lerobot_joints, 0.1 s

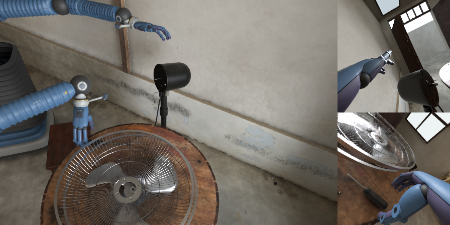R joints 108 81 -86 100 58 -113 120, 649 -747 741, 3 -1 -100, -33 -95 0, 79, tips 15 -3 142, 23 92 142, 6 91 142, -10 93 138. L joints 113 -8 -83 42 88 -20 22, 1034 -393 939, 25 -64 -72, -71 39 -59, 0, tips 62 -120 84, 33 -128 136, -18 -139 134, -20 -125 135. Torso joints 114. Camera 765 -1476 1616, 23 65 -73, 96 -29 5
{"right_j1.pos": 108.3, "right_j2.pos": 81.5, "right_j3.pos": -86.2, "right_j4.pos": 99.9, "right_j5.pos": 57.6, "right_j6.pos": -112.9, "right_j7.pos": 120.4, "right_grip.pos": 68, "right_thumb_x.pos": 15.2, "right_thumb_y.pos": -2.5, "right_thumb_z.pos": 142.2, "right_index_x.pos": 22.7, "right_index_y.pos": 91.6, "right_index_z.pos": 142.0, "right_middle_x.pos": 6.2, "right_middle_y.pos": 91.2, "right_middle_z.pos": 141.7, "right_ring_x.pos": -10.4, "right_ring_y.pos": 92.6, "right_ring_z.pos": 137.7, "left_j1.pos": 113.2, "left_j2.pos": -7.9, "left_j3.pos": -83.3, "left_j4.pos": 42.3, "left_j5.pos": 87.7, "left_j6.pos": -19.8, "left_j7.pos": 22.4, "left_grip.pos": 0, "left_thumb_x.pos": 61.9, "left_thumb_y.pos": -120.0, "left_thumb_z.pos": 83.7, "left_index_x.pos": 32.7, "left_index_y.pos": -127.6, "left_index_z.pos": 136.4, "left_middle_x.pos": -18.0, "left_middle_y.pos": -138.8, "left_middle_z.pos": 133.7, "left_ring_x.pos": -20.4, "left_ring_y.pos": -124.6, "left_ring_z.pos": 135.5, "t1.pos": 113.8}

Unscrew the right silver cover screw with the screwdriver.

{"right_j1.pos": 108.9, "right_j2.pos": 81.7, "right_j3.pos": -88.2, "right_j4.pos": 100.0, "right_j5.pos": 57.7, "right_j6.pos": -111.6, "right_j7.pos": 121.2, "right_grip.pos": 59, "right_thumb_x.pos": 15.2, "right_thumb_y.pos": -0.5, "right_thumb_z.pos": 142.2, "right_index_x.pos": 22.7, "right_index_y.pos": 80.6, "right_index_z.pos": 142.0, "right_middle_x.pos": 6.2, "right_middle_y.pos": 80.2, "right_middle_z.pos": 141.7, "right_ring_x.pos": -10.4, "right_ring_y.pos": 81.6, "right_ring_z.pos": 137.7, "left_j1.pos": 113.3, "left_j2.pos": -7.9, "left_j3.pos": -83.3, "left_j4.pos": 42.4, "left_j5.pos": 87.6, "left_j6.pos": -19.8, "left_j7.pos": 22.5, "left_grip.pos": 0, "left_thumb_x.pos": 61.5, "left_thumb_y.pos": -120.8, "left_thumb_z.pos": 83.5, "left_index_x.pos": 33.1, "left_index_y.pos": -127.5, "left_index_z.pos": 136.6, "left_middle_x.pos": -20.2, "left_middle_y.pos": -136.0, "left_middle_z.pos": 134.6, "left_ring_x.pos": -18.5, "left_ring_y.pos": -126.5, "left_ring_z.pos": 134.7, "t1.pos": 113.4}
